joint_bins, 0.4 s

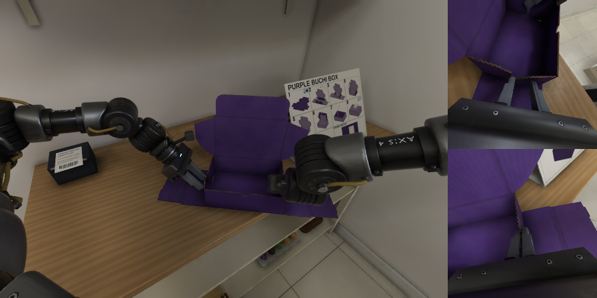R joints 110 -3 -120 103 -54 -32 -3, 592 34 44, 67 20 -72, 29 -96 0, 2. L joints 99 65 -105 114 -44 17 -108, 499 271 49, 17 -63 -76, -96 -28 1, 31. Torso joints 654. Base. Head 23 37. Camera 130 35 504, 73 31 -61, 39 -92 0

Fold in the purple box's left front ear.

129 128 129 128 127 129 129 0 135 101 124 136 123 118 156 71 126 128 128 128 128 128
